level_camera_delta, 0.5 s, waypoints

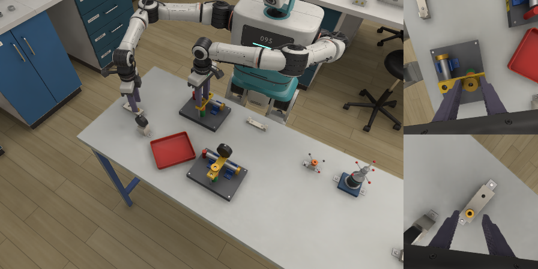R -294 905 806, 0 100 0, 5 0 100, 51. L 4 839 773, 0 100 0, -59 0 -81, 40. Base. Camera 959, 0 82 58, 100 0 0

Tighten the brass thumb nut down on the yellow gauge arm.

R500500500 L500500500500500500488 B500500500
